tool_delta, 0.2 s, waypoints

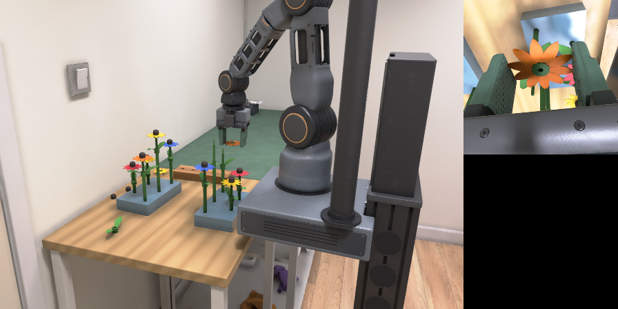R 7 349 1194, 0 100 1, 95 0 -30, 56. Base. Camera 544, 0 31 95, 100 -1 0

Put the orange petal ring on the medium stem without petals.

R469487481500499501495 B500500500
